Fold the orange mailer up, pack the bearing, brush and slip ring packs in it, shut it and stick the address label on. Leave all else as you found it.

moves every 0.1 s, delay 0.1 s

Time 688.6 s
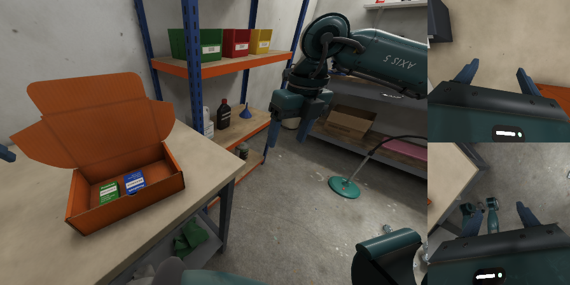C537 R546557326500600501597500524074e612523295 L369561315474589537587505550083e368525223

L468511548510495505500
L469511548509495504500
L470512549507495503500
L471513549507495503500
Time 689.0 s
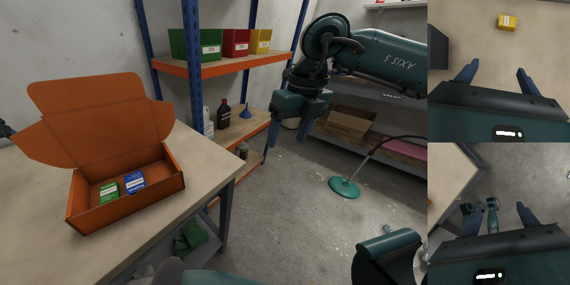C537 R546557326500600501597500524074e612523295 L355566334466582545582503557083e370524236

L471514549506495502500
L473514547505496502500
L479512539504497502500
L485508529504497501500
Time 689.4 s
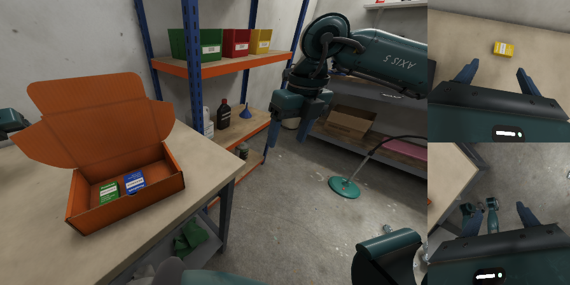C537 R546557326500600501597500524074e612523295 L343572353461578548579501562083e376526253

L493504517
hold
hold
hold
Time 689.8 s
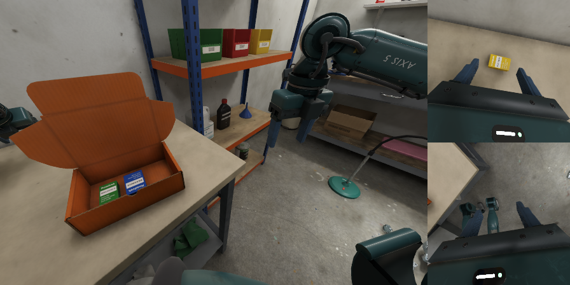C537 R546557326500600501597500524074e612523295 L341574359459577550577500564083e378527258

L499505503500500500496
L498510506
L497517509500500500496
L496521510
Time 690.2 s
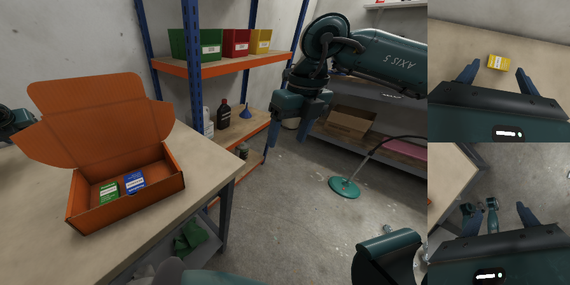C537 R546557326500600500597500524074e612523295 L340576360460577550577500564079e379528259

L495524510500500501496
L495524509
L496519506
L497514504
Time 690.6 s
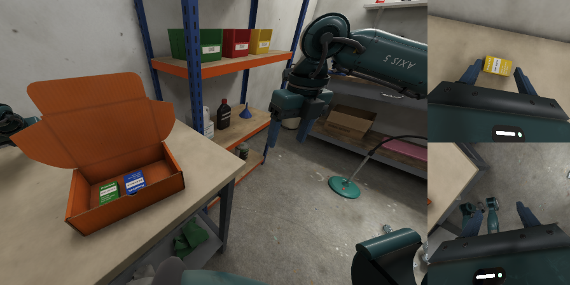C537 R546557326500600500597500524074e612523295 L338585364459577550577500564071e382534265

L498507502
hold
hold
L500500500500500500496
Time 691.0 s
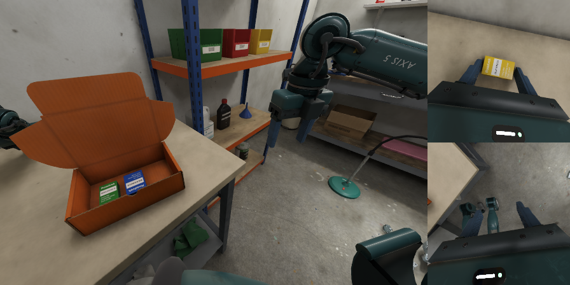C537 R546557326500600500597500524074e612523295 L338589365459576550577500564071e383536267

hold
L500500500500500500496
hold
L500500500500500500496
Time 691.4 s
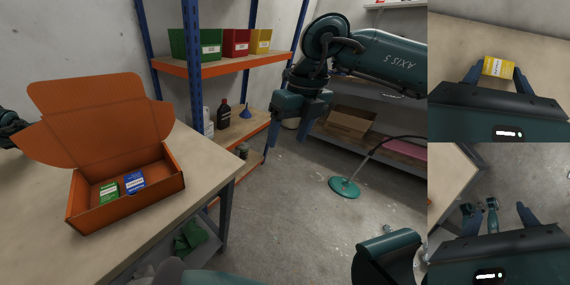C537 R546557326500600500597500524074e612523295 L337589365459576550577500564064e383536267

hold
L500500500500500500496
hold
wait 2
L503489497
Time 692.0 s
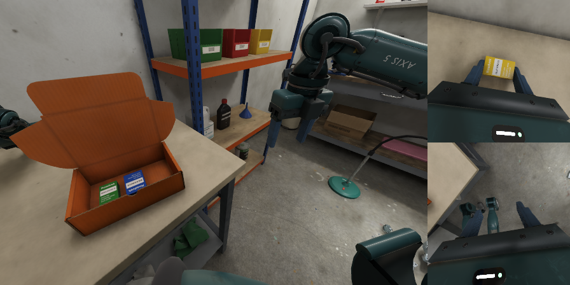C537 R546557326500600500597500524074e612523295 L338589365459576550577500564059e383536267

L506478492500499499500
L511468481499498497500
L516467469498497495500
L519472458497495493500e482477459
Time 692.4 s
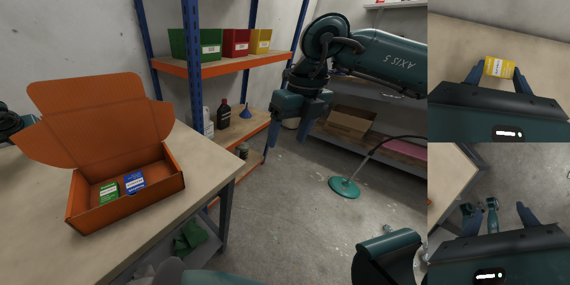C537 R546558326500600500597500524074e612523295 L342577358460578548576498566059e378529258

L521480452496493492500e484482457
L522484450496492492500
L523485450497491492500
L525485450497490492500
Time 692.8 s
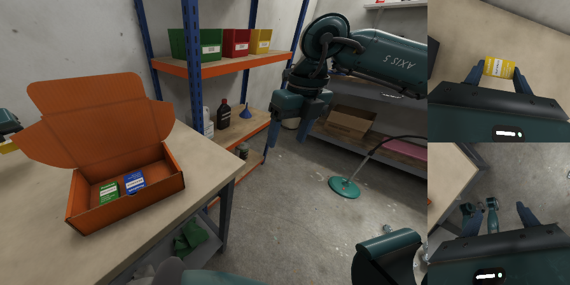C537 R546558326500600500597500524074e612523295 L351569338464584540567494574059e371524240

L526485451497489493500
L528485452497488493500
L531485453497487493500
L534485456497486494500e498500479
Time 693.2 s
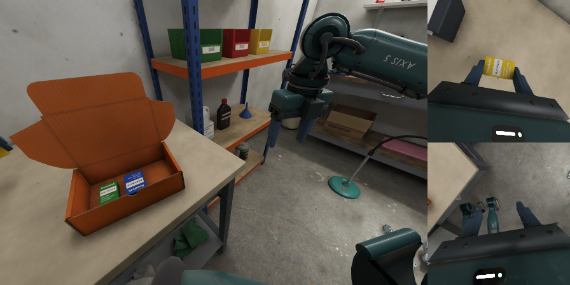C537 R546557326500600500597500524074e612523295 L360564320466588533556491583059e369525229

L537485459497485494500e500497485
L541486462497483494500
L545487466497482494500
L549489474497481494500
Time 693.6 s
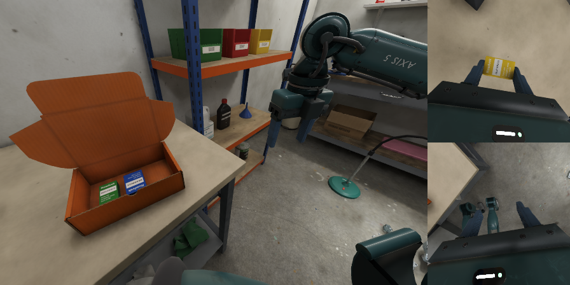C537 R546557326500600500597500524074e612523295 L376557303467592522535490593059e368524222

L553490481496480495500
L556493489496480496500e512470526
L557495496497481496500e517467532
L556498504497481497500e522467539
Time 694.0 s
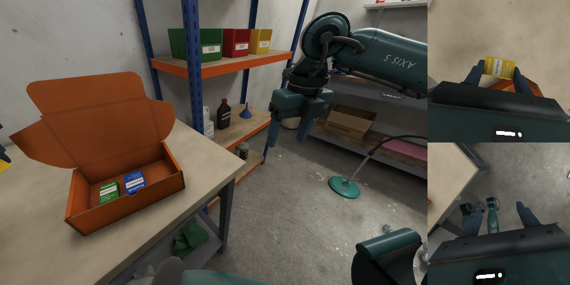C537 R546557326500600500597500524074e612523295 L398554296468594509507493599059e371516228

L555500511497482498500e527469545
L554503517497483499500e533472548
L553504521498484500500e537476548
L550506524498485501500e541482548
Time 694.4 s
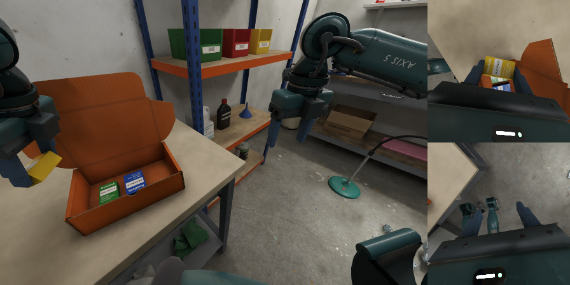C537 R546557326500600501597500524074e612523295 L423554301469595496479497598059e386501251

L548506527498486502500
L546508529498487503500
L544508531497488503500
L543509532497489504500
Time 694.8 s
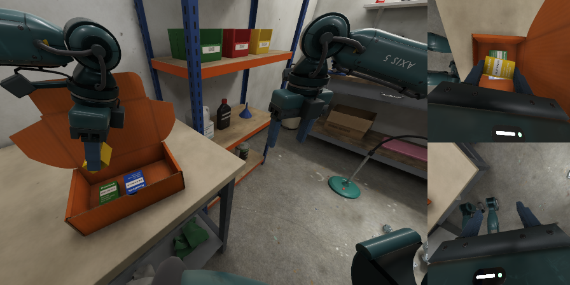C537 R546557326500600501597500524074e612523295 L443558313466593486460500592059e406498270

L541509532498489504500
L534508527499491504500e545508527
L524505519499493502500e534507517
L512502510
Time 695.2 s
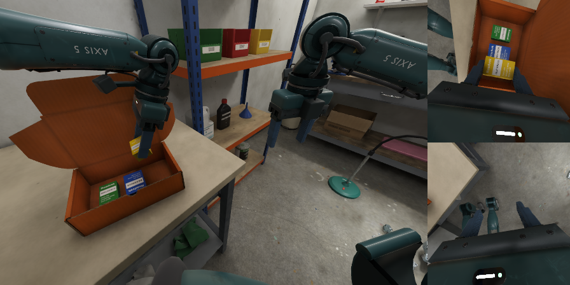C537 R546558326500600501597500524074e612523295 L458561324464591478448500585059e425502282

hold
L500500501
hold
L500501500
L500507500
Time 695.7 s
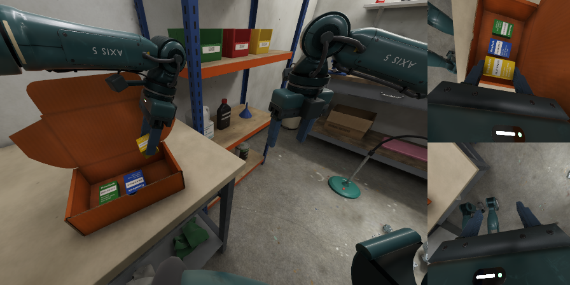C537 R546557326500600500597500524074e612523295 L459561325464591478447500585059e426502283

L500515500
L500524500
L500531500
L500534500
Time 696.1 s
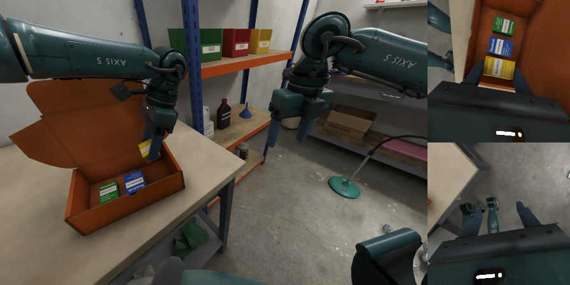C537 R546557326500600500597500524074e612523295 L459567325464591478447500585059e426504284

L500535501
L500535501
L500533500
L500524500
